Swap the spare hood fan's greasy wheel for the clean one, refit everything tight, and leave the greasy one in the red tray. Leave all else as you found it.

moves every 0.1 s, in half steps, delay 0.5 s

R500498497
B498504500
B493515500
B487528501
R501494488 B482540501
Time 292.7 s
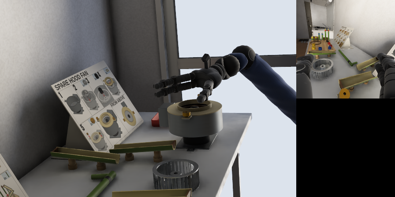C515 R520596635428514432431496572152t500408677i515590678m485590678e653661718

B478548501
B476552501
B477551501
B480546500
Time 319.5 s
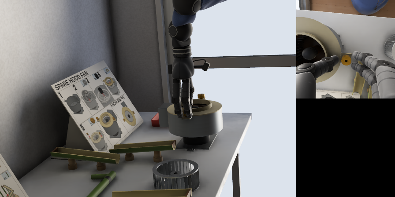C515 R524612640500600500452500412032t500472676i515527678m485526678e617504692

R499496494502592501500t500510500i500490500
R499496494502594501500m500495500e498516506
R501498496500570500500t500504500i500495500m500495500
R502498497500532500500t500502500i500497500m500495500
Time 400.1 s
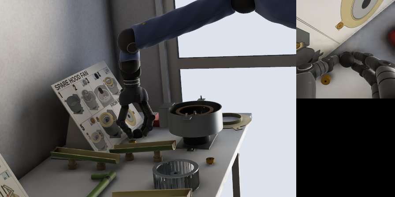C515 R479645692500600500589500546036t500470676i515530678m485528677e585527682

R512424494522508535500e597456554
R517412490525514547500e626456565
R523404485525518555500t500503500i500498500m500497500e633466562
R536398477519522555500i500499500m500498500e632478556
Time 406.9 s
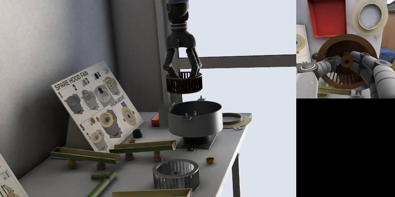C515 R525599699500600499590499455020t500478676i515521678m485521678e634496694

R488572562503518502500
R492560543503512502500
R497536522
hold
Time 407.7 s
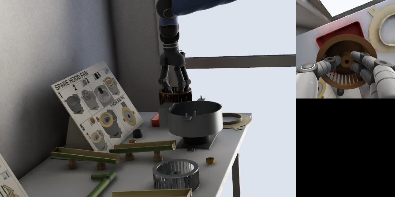C515 R519623732500600499573499432020t500478676i515521678m485521678e622513698

R500524497
R501548496501500498500
R502560497
R501556498
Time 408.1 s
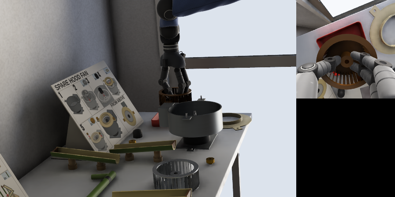C515 R519622732500600500573500432020t500478676i515521678m485521678e623513698

R502546497
R502534497t500512496i500490497m500490497
R501516496500498500500t500504499i500497499m500497499e490514500
R501500496500496500500t500499500i500501500m500501500e490504497
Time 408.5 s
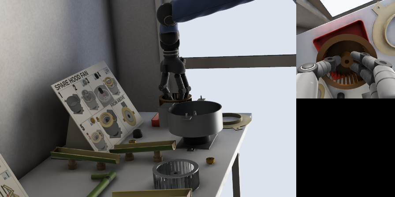C515 R519631732501600500573500432020t500478676i515521678m485521678e621518700

R501496496502496501500t500498500i500502500m500503500e496502499
R501494498t500497500i500503500m500503500
R503494500502498501500
hold
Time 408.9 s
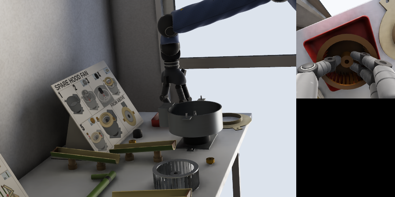C515 R519639732501600500573499432021t500478676i515521678m485521678e620522701

Rt500497500
Rt500496500m500502499
hold
Rt500495501
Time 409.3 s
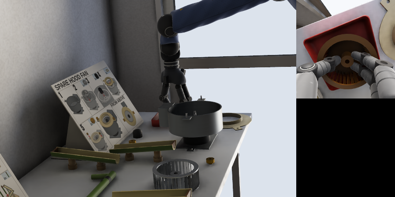C515 R519639732501600500575499434024t500477676i515524678m485523678e620521700

R501492496i500502499
Rm500503500
Rt500495501
hold
Rt500495501
Rt500496501i500502501
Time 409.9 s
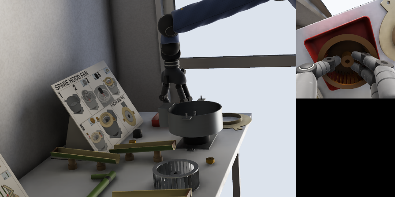C515 R519638732500600500575500434025t500476675i515524678m485524678e620521701

R501484498
R501460498
R500434493501500506500i500502500m500503500
R502418487505498513500t500501500i500501500m500501500
R504412466511498523500t500501500
R502408435517498532500e607468519
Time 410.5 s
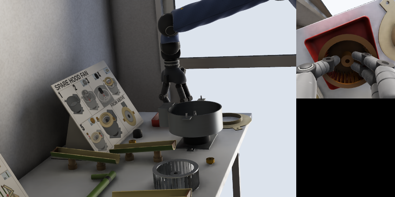C515 R519638732500600500575500434028t500474676i515525677m485525678e621520700

R497418404521496537500e614496527
R495432386519494536500e597522529
R495450376517494534500e571522521
R493462372517494532500e546510511
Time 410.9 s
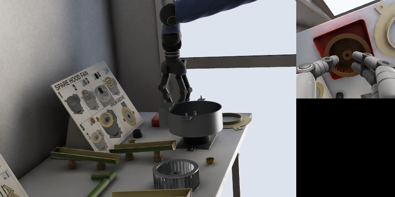C515 R519624730494600503575507434033t500471676i515527678m485527678e633513702

R493472368515494528500e522500503
R493478368513494524500e498490496
R493484365510494517500e474482489
R493492365509494511500e452474481
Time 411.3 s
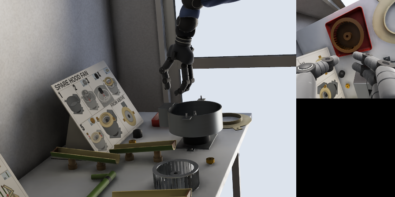C515 R518608710468593517572536440032t500472676i515527678m485527678e653513706

R492496367507494507500e434468473
R492498367505494503500e421462463
R492502369502494497500e409460455
R489506370500494490500e401460447
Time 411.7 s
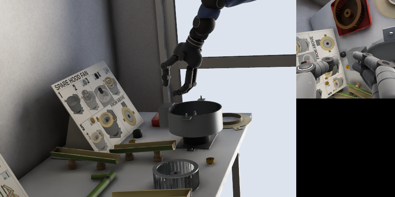C515 R516602683450583526565556448032t500472676i515527678m485527678e652509705

R489512370496494485500e396462439
R489516370494494481500e399468436
R491518371492494477500e401476432
R488522371488494472500e403488433
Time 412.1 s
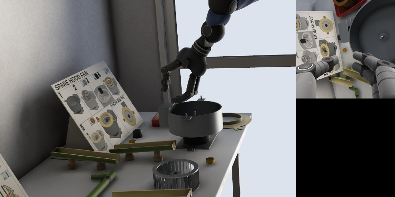C515 R514602654445579528564561454032t500472676i515527678m485527678e635500696

R487528376486494468500e407486427
R487532380484494467500e410494429
R487538383482494463500e409516438
R488548386481496462500e406540446
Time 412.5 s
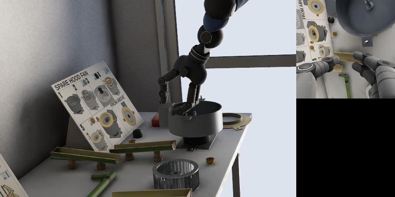C515 R512605627453585524572552455032t500472676i515527678m485527678e612491681

R488552399481496464500e415550454
R491546420482496470500
R494532447488498479500
R497514476
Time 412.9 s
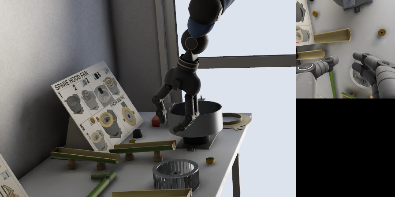C515 R510613600474596514584529454032t500472676i515527678m485527678e591490665

hold
hold
R501498498
hold
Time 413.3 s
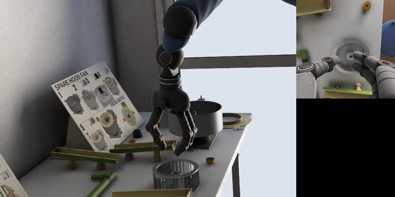C515 R508623581498600501589502454032t500472676i515527678m485527678e576498656

R501500498
R501500498
R501500498
hold
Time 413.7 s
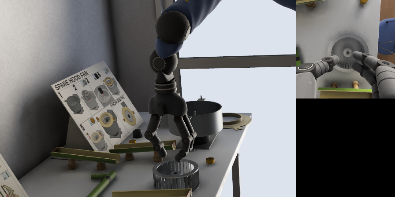C515 R508624579500600500589500454032t500472676i515527678m485527678e575499656

hold
R502510497500502500500i500499500m500499500
R504522498500506500500t500503500i500498500
R507532500500508500500t500501500i500499500
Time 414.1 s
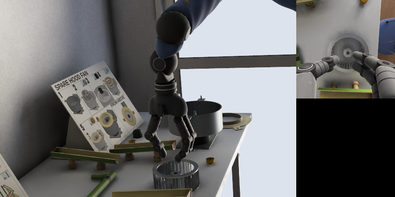C515 R508625579500600500589500454032t500472676i515527678m485527678e575499656

R507536500500508500500
R507536497500506500500t500499500
R505532496
R502524497
R501516498e494510498
